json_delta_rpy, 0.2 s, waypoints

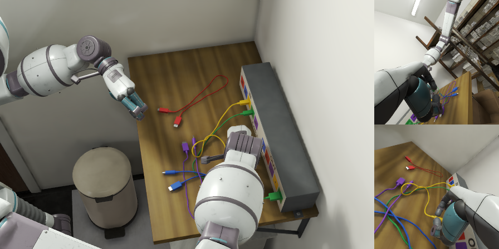R 694 42 35, 15 -3 -99, 22 97 0, 0, tips 26 43 133, 28 67 136, 9 56 78. L 421 185 115, 43 -50 -76, -26 73 -63, 6, tips 24 -39 133, 26 -77 135, 9 -55 93. Base. Camera 418 -640 1205, 10 58 -81, 98 -18 -1

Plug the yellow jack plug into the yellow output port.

{"right": {"position": {"x": -2.2, "y": 10.1, "z": -21.1}, "rotation": {"roll": 2.5, "pitch": 2.6, "yaw": -2.4}, "thumb": {"thumb_x": 0.0, "thumb_y": 8.0, "thumb_z": -4.0}, "index": {"index_x": 0.6, "index_y": -7.5, "index_z": -4.3}, "middle": {"middle_x": 0.0, "middle_y": 0.0, "middle_z": -0.1}}, "left": {"position": {"x": 0.0, "y": 0.0, "z": 0.2}, "thumb": {"thumb_x": 0.0, "thumb_y": -0.1, "thumb_z": 0.2}, "index": {"index_x": 0.2, "index_y": 0.3, "index_z": 0.6}, "middle": {"middle_x": 0.0, "middle_y": 0.0, "middle_z": 0.2}}}
